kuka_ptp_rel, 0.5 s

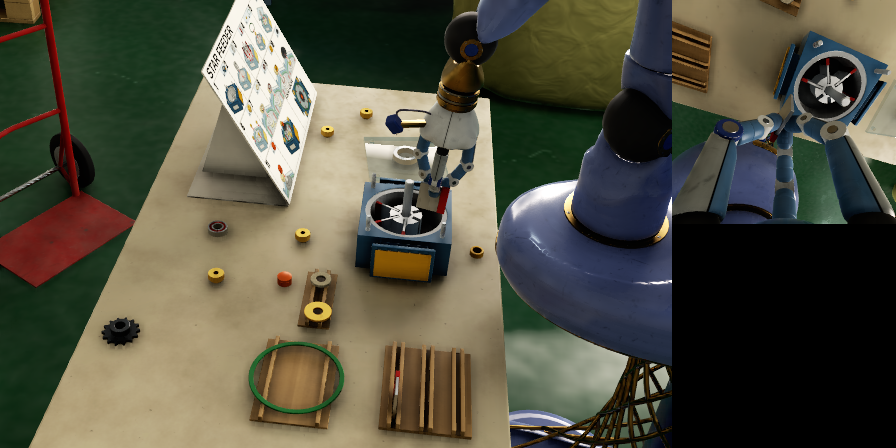R joints -48 -1 -37 142 0 34 100, 337 60 187, 8 3 -100, 3 -100 -3, 1, tips 0 -11 145, 6 4 143, -6 4 143. Torso joints 589. Base. Camera 167 1191 980, 22 -76 -61, -95 -31 4

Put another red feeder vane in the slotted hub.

PTP_REL {A1 12.71, A2 14.22, A3 -1.52, A4 2.23, A5 29.05, A6 -11.73, A7 -23.46}
GRIP(0.0)
